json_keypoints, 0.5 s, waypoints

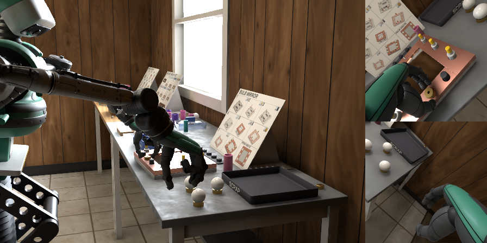R 439 -368 913, 0 0 -100, 99 17 0, 43, tips 15 18 124, 24 76 126, 6 76 125, -10 40 66, -21 39 60. L 478 223 817, 0 -1 -100, -98 22 0, 31, tips 15 -24 125, 24 -70 125, 6 -70 125, -10 -40 66, -21 -39 60. Base. Camera 189 -1207 1222, 28 94 -19, 96 -29 -1
{"right": {"points": [439.3, -368.4, 1033.2, 407.9, -373.4, 913.3, 470.5, -362.6, 913.2], "thumb": [14.5, 17.6, 124.3], "index": [23.7, 76.2, 125.7], "middle": [6.5, 75.9, 125.2], "ring": [-9.9, 40.2, 65.7], "little": [-21.1, 38.7, 60.1]}, "left": {"points": [478.6, 224.5, 937.2, 453.0, 228.6, 817.3, 503.0, 217.4, 817.2], "thumb": [15.4, -23.6, 124.5], "index": [23.9, -70.2, 125.4], "middle": [6.3, -69.6, 124.8], "ring": [-9.8, -40.1, 65.8], "little": [-21.4, -38.9, 59.7]}, "base": [0.0, 0.0, 0.000]}

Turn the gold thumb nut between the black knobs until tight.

{"right": {"points": [439.5, -368.7, 1033.1, 408.3, -373.7, 913.1, 470.6, -362.9, 913.1], "thumb": [14.6, 17.4, 124.6], "index": [23.6, 76.2, 125.7], "middle": [6.5, 76.2, 125.6], "ring": [-9.9, 40.1, 65.1], "little": [-20.8, 38.6, 60.0]}, "left": {"points": [479.5, 224.6, 936.1, 461.7, 205.5, 816.2, 497.1, 242.7, 816.0], "thumb": [15.2, -23.6, 124.5], "index": [23.9, -69.8, 126.1], "ring": [-9.9, -40.1, 65.0], "little": [-20.9, -38.9, 58.9]}}
